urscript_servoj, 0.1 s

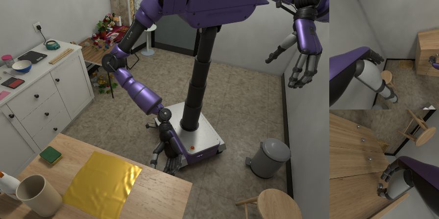R joints -10 42 -31 98 -41 -44 -33, 629 -630 61, 69 -72 -7, 48 52 -71, 47, tips 26 45 217, 37 118 219, 7 119 219, -22 119 213, -48 123 191. L joints 78 33 -68 129 57 -90 83, 600 38 565, -7 -23 -97, -98 18 2, 168, tips 26 19 216, 37 -182 218, 7 -183 219, -22 -184 213, -49 -181 180. Torso joints 727. Camera 1113 -851 1118, -63 31 -72, 41 91 4
servoj([-0.1708, 0.7394, -0.5383, 1.7157, -0.7127, -0.7605, -0.5715]) # right
rq_move(183) # right
set_thumb([0.026, 0.045, 0.217]) # right
set_index([0.037, 0.118, 0.219]) # right
set_middle([0.007, 0.119, 0.219]) # right
set_ring([-0.022, 0.119, 0.213]) # right
set_little([-0.048, 0.123, 0.191]) # right
servoj([1.3578, 0.5808, -1.1946, 2.2555, 0.9870, -1.5699, 1.4446]) # left
rq_move(0) # left
set_thumb([0.026, 0.019, 0.216]) # left
set_index([0.037, -0.182, 0.218]) # left
set_middle([0.007, -0.183, 0.219]) # left
set_ring([-0.022, -0.184, 0.213]) # left
set_little([-0.049, -0.181, 0.180]) # left
set_torso([0.727])

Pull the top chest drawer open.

servoj([-0.1462, 0.7487, -0.5348, 1.6834, -0.6890, -0.7290, -0.5732]) # right
rq_move(191) # right
set_thumb([0.026, 0.049, 0.217]) # right
set_index([0.037, 0.117, 0.219]) # right
set_middle([0.007, 0.118, 0.219]) # right
set_thumb([0.026, 0.018, 0.216]) # left
